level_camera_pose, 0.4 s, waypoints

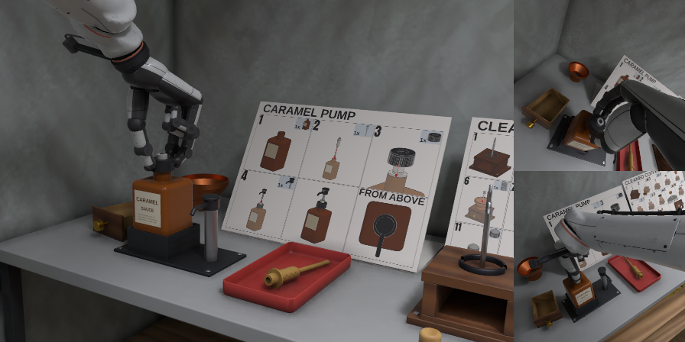R -174 218 1077, 0 100 1, 64 0 77, 35, tips 21 40 176, 33 96 178, 8 96 177, -14 61 80, -31 59 72. Camera 400, 0 22 98, 100 -2 0
R457555519500600501564500577035t500500500i500500500m500500500r500500500l500500500

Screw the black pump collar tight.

R456554520501600500595499530020t505526492i498486496m500485494l501500501
